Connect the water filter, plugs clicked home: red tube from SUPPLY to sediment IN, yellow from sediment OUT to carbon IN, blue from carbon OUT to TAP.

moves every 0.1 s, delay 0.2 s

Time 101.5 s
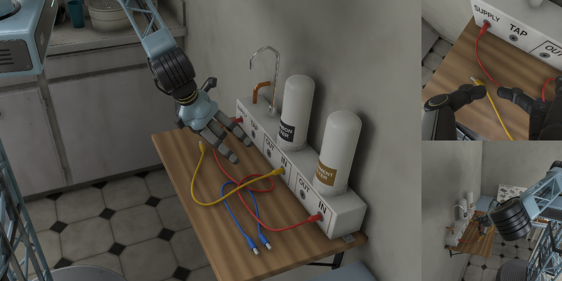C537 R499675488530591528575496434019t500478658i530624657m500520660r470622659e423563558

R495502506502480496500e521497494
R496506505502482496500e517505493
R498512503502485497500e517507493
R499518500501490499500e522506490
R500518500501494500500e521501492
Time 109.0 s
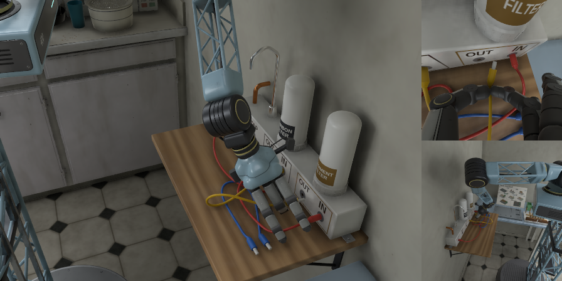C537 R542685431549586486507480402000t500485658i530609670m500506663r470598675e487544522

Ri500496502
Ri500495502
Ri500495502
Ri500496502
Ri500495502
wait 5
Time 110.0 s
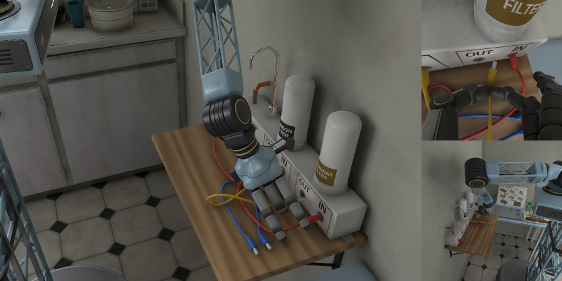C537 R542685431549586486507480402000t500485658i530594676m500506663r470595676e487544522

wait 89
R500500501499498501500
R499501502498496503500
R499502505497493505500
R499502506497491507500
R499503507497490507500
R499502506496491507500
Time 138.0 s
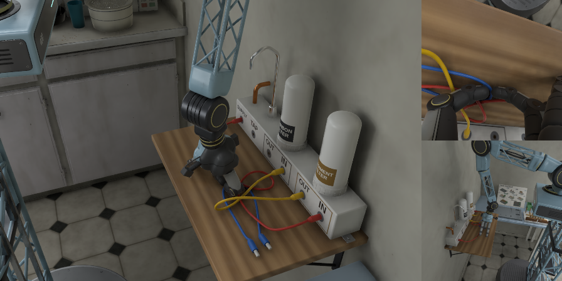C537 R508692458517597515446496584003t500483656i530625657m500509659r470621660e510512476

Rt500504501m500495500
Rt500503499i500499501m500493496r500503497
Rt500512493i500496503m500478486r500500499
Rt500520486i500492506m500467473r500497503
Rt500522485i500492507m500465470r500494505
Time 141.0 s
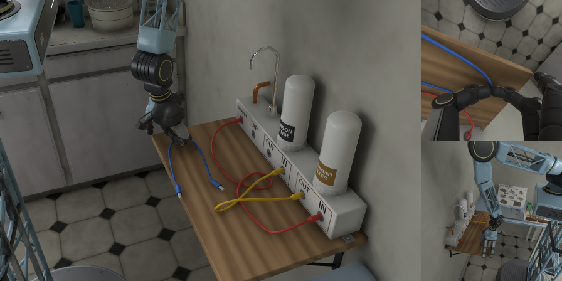C537 R471688505513597519433494574000t500487659i530595676m500507662r470603673e475511529

R489503517500498500500t500519486i500492503m500469475r500499500e473504520
R495501508t500516489i500492503m500473480e482503513
R499501502t500514491i500498501m500477484r500505497e491502507
Ri500503499r500508495e496502503
Ri500505498r500509494
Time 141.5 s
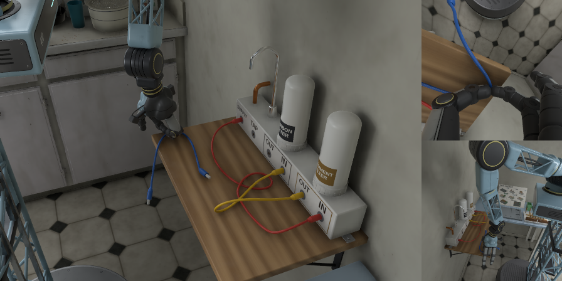C537 R465690515513597519430496571000t500487659i530588678m500507663r470597677e459513542

Ri500505498r500508495
hold
Ri500503499
hold
Rr500505497
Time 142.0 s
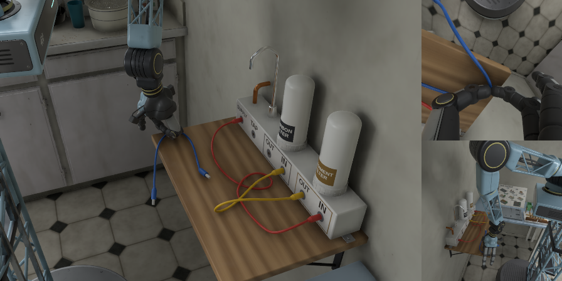C537 R465690515513597519430496571000t500487659i530592677m500507663r470602674e458514543

hold
hold
hold
hold
R501492500499499498500e482495510
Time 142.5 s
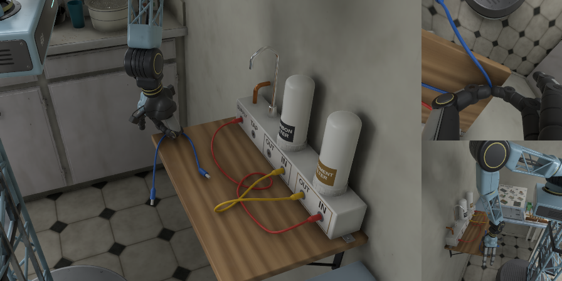C537 R465690515513597519430496571000t500487659i530594676m500507663r470607671e458514543

R501483499497498496500e466488517
R501472499495497494500t500515490m500475482e451478521
R502466498493496493500t500518487m500471477e441475521
R503461498493496492500t500521485m500468473e431474521
R503460498493496491500t500523483m500465469e428476518
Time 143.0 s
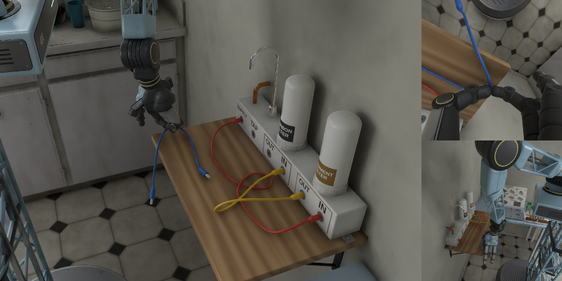C537 R466683515518597515428503569000t500487659i530594676m500507663r470607671e448509548

R502460497492496490500t500525480m500462464e427478514
R504458497491495490500t500526479m500460462e427477509
R505456497491494489500e429478504
R509456496492492489500e437480500
R514459495493490490500e447487499
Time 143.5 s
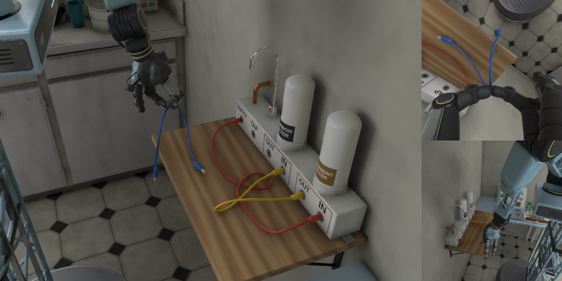C537 R468662512531595504424522561000t500487659i530594676m500507663r470607671e415496555

R521469494494487492500e460503503
R526480493496484494500e472520509
R528491494498483497500e487531513
R526496495499485498500e503528510
R520498496500489499500e511519506
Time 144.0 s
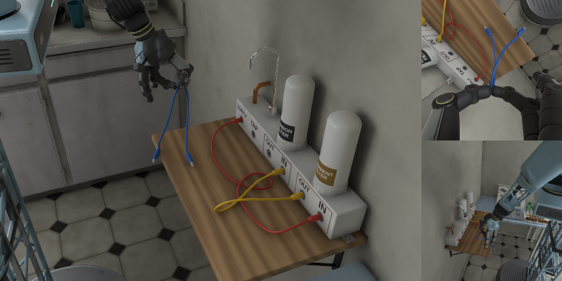C537 R478647510542590504417537541000t500487659i530594676m500507663r470607671e393493555

R513499497500493499500t500525481m500462465
R506500498500496500500t500524482i500499501m500464467r500499500
R502500500t500521485i500494502m500467473r500497502
Rt500518488i500492503m500472478r500496502
R501500500500500499500t500515490i500495502m500476483r500495503
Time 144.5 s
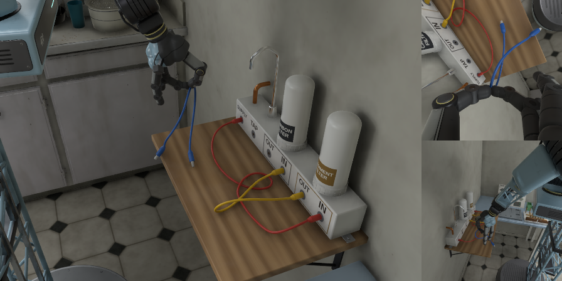C537 R485646509542590510412538528000t500487660i530594677m500507663r470606671e396501558

Rt500514490i500501500m500477483r500499501
Ri500504499r500499500
Ri500505498r500501499
Rr500501499
R501493497502502501500r500498501
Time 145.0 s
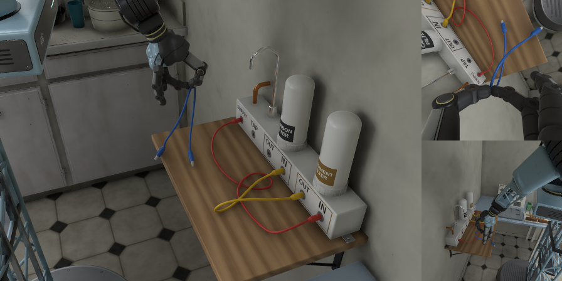C537 R486646509542590510412538528000t500487660i530591678m500507663r470602674e396502558

R504483494504504503500i500502499
R508472489506507504500
R511465485507509506500t500515490m500476483e538445473
R512466480509512506500t500514490m500477483r500499500e544445468
R513471476510514506500t500516489m500474481e549452465
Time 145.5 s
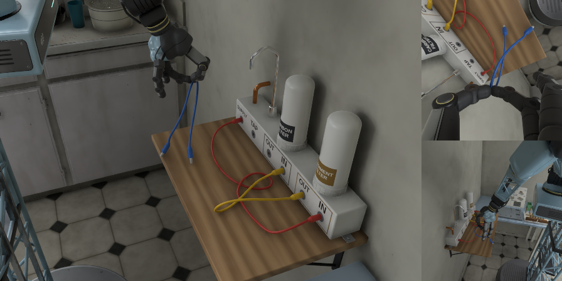C537 R488638506540591513413533536000t500487660i530594677m500507663r470601674e403492555

R514481470510516506500t500518487m500472478r500498500e551465467
R514488468509516507500t500514490i500499500m500477483r500496502e551476470
R513494466509517506500r500495502
R513496466509517506500
R512497466508516505500t500515490i500501500m500476483
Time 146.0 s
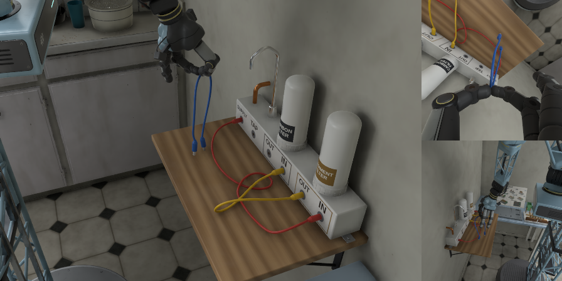C537 R494628494534592518422517561000t500487660i530593677m500507663r470597675e426472539

R512496468508514505500t500514490m500477483e541492471
R509497475506511504500
R506498484504508503500
R503499491502505502500
hold
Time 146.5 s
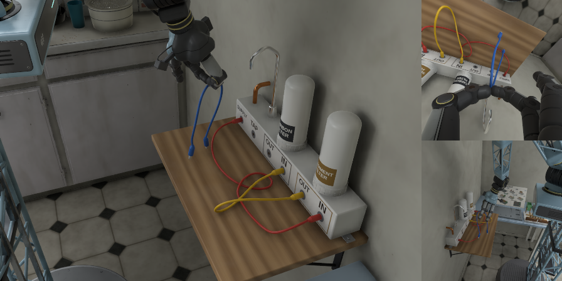C537 R499626480532592522439502579000t500487660i530594676m500507663r470594677e448467526

hold
R500500500
hold
hold
hold
